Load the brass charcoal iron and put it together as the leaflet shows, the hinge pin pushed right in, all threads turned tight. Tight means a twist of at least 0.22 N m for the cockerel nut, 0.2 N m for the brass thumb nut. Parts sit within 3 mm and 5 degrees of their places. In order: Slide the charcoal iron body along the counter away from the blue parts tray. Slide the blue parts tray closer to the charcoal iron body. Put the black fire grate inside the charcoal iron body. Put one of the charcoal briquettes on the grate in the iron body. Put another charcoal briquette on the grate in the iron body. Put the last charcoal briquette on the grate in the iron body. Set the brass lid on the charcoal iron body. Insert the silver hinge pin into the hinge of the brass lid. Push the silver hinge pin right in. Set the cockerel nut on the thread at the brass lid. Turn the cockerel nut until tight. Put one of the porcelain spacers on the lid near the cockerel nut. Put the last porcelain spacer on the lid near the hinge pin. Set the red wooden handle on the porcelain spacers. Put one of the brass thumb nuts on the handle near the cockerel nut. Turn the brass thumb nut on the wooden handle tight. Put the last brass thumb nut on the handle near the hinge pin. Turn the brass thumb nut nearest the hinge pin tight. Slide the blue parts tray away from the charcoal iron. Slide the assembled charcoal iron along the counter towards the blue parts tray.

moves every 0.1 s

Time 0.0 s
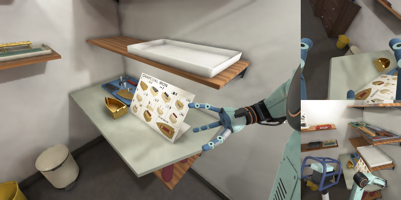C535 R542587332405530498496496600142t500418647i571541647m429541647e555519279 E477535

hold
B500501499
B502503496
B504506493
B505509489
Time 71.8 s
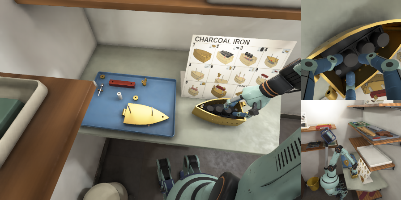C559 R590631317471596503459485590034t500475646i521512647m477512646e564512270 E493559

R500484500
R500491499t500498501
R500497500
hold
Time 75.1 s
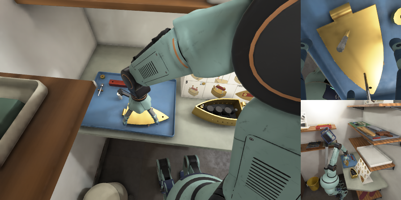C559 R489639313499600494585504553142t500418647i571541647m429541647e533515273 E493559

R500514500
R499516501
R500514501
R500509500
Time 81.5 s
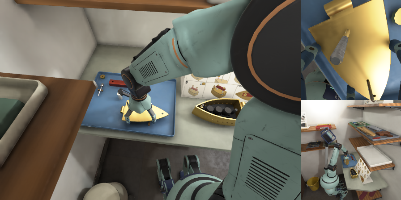C559 R489639313499600493585504553123t500434649i568539645m444532651e532515273 E493559

Rt503511501
Rt503511501
Rt503511501
R501497500t503511501
R502494500501496500500t503511501
R504491500501492500500t503511501
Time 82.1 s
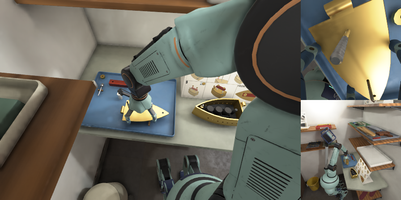C559 R490638313500600494582504556123t500434649i568539645m444532651e533514272 E493559

R508489500501488500500t503511501
R511488501501484500500t503511501
R515487500501481500500t503512501
R518486500501479500500t503512501i456472501
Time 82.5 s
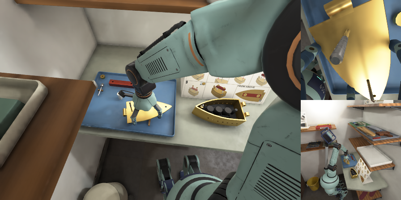C559 R494634313501600494569504573123t500434649i568539645m444532651e537512269 E493559

R520486501501477500500t503512501
R521487501501477500500t503512501
R523489500501477500500t503512501
R523490500501477500500t503512501
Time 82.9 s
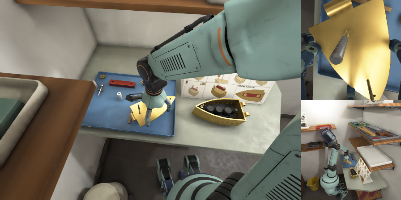C559 R505629313503600495535503594123t500434649i568539645m445532651e542510264 E493559

R524490501501477500500t503512501
R525490501500477500500t503512501
R525490500500478500500t503512501
R526491500501477500500t503512501
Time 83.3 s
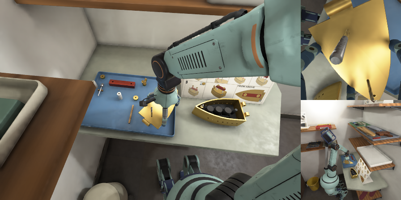C559 R516626313504600496500504600123t500434649i568539645m445532651e546508259 E493559

R526491501501477500500t503512501
R526492501500477500500t503512501
R527492501500477500500t503512501i457472501
R527492500501478500500t503512501
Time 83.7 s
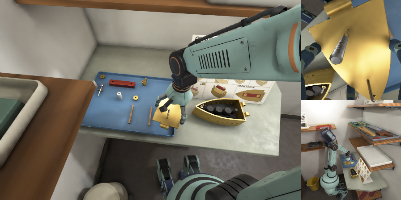C559 R528624314505600498465503594123t500434649i568539645m445532651e550506253 E493559

R527493500501477500500t503512501
R526493500500477500500t503512501
R526493501500477500500t503512501
R527493501500477500500t503512501
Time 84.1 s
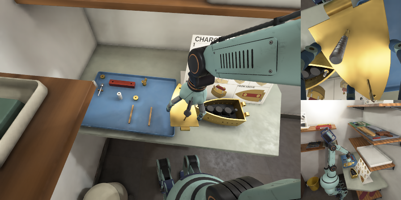C559 R540622314504600500435503576123t500434649i568539645m445532651e551505248 E493559

R527493500500477500500t503512501
R527493500500477500500t503512501
R527494500500477499500t503512501
R526495501500477499500t503512501
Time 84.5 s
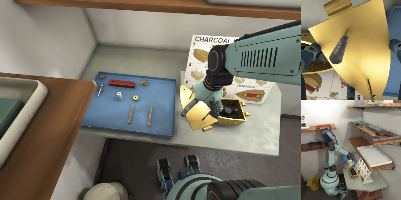C559 R551620314504600502413503548123t500434649i568539645m445532651e550505244 E493559

R525495501499478500500t503512501
R526495500499478500500t503512501
R526495500499477499500t503512501
R525496500500476499500t503512501
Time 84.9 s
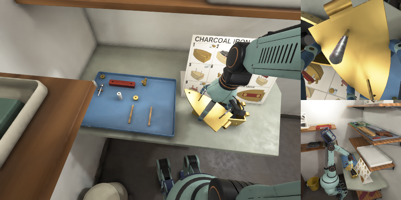C559 R563619314504600502401503516123t500434649i568539645m445532651e549505244 E493559

R524497500500476500500t503512501
R524498500499477500500t503512501
R523498500499477499500t503512501
R522499500499477499500t503512501
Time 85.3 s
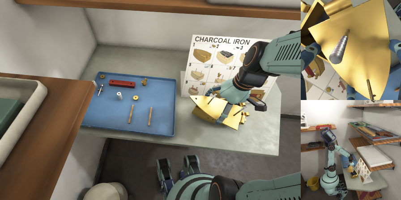C559 R573619315502600503402503480123t500434649i568539645m445532651e548505246 E493559

R520501500499477499500t503512501
R517502500499479499500t503512501
R514503500499482499500t503512501
R511503500500485499500t503512501
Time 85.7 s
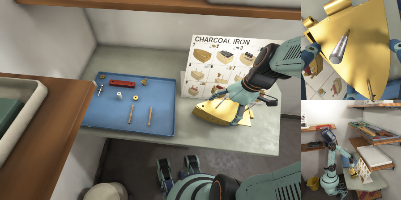C559 R580622315502600504412503452123t500434649i568538645m445532651e549505250 E493559

R507502500500489499500t503512501
R504501499499493499500t503512501
R502499499499497500500t503512501
R500497499499499500500t503512501
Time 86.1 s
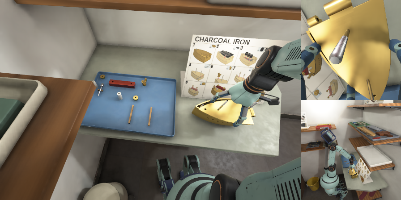C559 R582623315502600504417504444123t500434649i568539645m445532651e550506252 E493559

Rt503512501
R500497500t503512501
R500498501t503512501
R501500508499500500500t503512501
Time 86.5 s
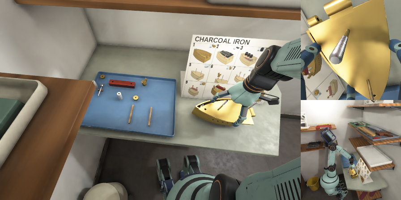C559 R582623315502600503417504444123t500434649i568539645m445532651e550506252 E493559

R501501515t503512501
R502502518t503512501
R501502515t503512501
R501499509t503512501
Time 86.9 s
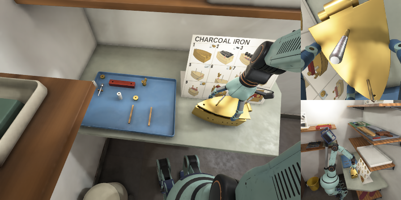C559 R582625322502600503417503444123t500434649i568539645m445532651e552507258 E493559

R500497503t503512501
Rt503512501
Rt503512501
Rt503512501
Rt503512501
Rt503512501
R500497499t503512501
Rt503512501
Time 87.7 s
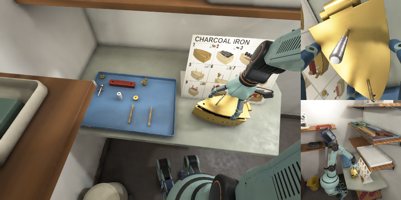C559 R582625322502600503417503444123t500434649i568539645m445532651e553507259 E493559

Rt503512501
Rt503512501
Rt503512501
R500499500t503512501
R500501500t503512501
R500503500500501500500t503512501
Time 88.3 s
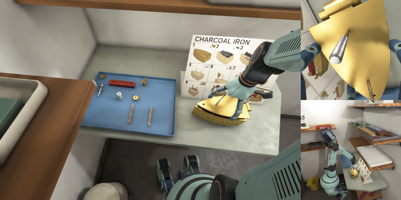C559 R582626322502600503417503444123t500434649i568539645m445532651e553508259 E493559

R500503500t503512501
R500502499t503512501
R500502499t503512501
R500502500t503512501
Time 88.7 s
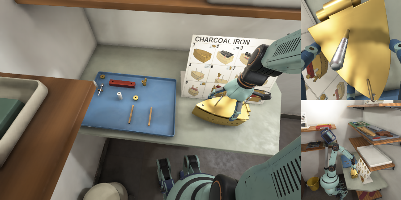C559 R583628322502600503417504445123t500434649i568539645m445532651e553508261 E493559

Rt503512501
Rt503512501
Rt503512501
Rt503512501
R501496499t503512501
R500493499t503512501
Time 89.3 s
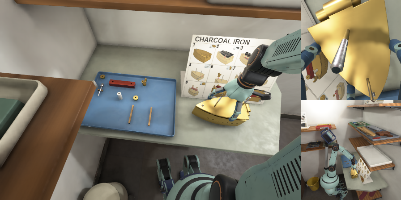C559 R583628322502600503417504445123t500434649i568539645m444532651e553508261 E493559

R500490500t503512501
R500488500t503512501
R500490500t503512501
Rt503512501
